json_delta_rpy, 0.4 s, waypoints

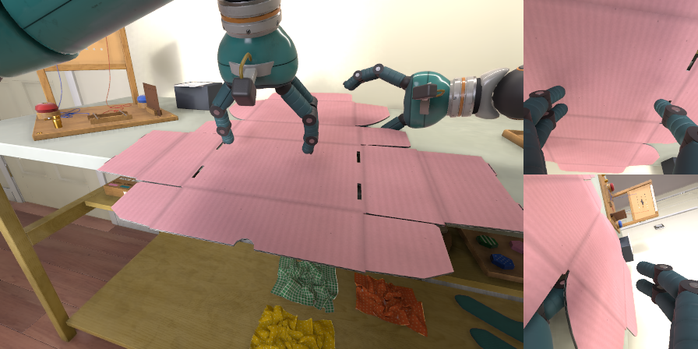R 697 1 850, 27 95 -17, 27 10 96, 60, tips 0 -39 145, 12 38 146, -12 38 146. L 520 122 829, 42 1 -91, -7 100 -2, 103, tips 0 60 145, 12 -60 146, -12 -60 147. Base. Head 17 25. Camera 183 27 936, 86 26 -43, 29 -96 0

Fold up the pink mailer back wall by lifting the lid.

{"right": {"position": {"x": -0.1, "y": 0.0, "z": 0.1}, "rotation": {"roll": -0.6, "pitch": 0.2, "yaw": -0.4}, "thumb": {"thumb_x": 0.0, "thumb_y": 0.2, "thumb_z": 0.0}, "index": {"index_x": 0.0, "index_y": 0.3, "index_z": -0.1}, "middle": {"middle_x": 0.0, "middle_y": 0.3, "middle_z": -0.1}}, "left": {"position": {"x": 3.1, "y": -1.0, "z": -32.5}, "rotation": {"roll": -0.6, "pitch": -0.2, "yaw": 1.2}, "thumb": {"thumb_x": 0.0, "thumb_y": 0.7, "thumb_z": 0.3}, "index": {"index_x": 0.0, "index_y": -0.6, "index_z": 0.7}, "middle": {"middle_x": 0.0, "middle_y": 0.0, "middle_z": 0.1}}, "base": {"forward": -0.2, "left": -0.1, "turn_left": 0.0}, "head": {"pan": -0.1, "tilt": 0.0}}
